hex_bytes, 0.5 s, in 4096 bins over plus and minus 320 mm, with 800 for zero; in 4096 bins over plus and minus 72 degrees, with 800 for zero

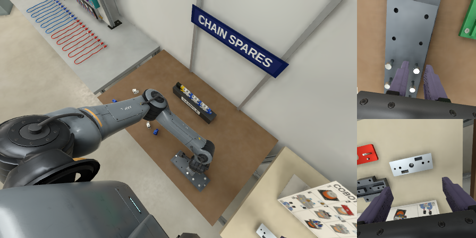R 464 734 -288, 0 100 0, -68 0 73, 94. L 86 867 47, 0 100 0, 71 0 70, 30. Base. Head 47 69. Camera 920, 0 93 36, 100 0 0

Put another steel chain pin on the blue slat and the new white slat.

800800800800800800000800802801800800800FEB800800800800800
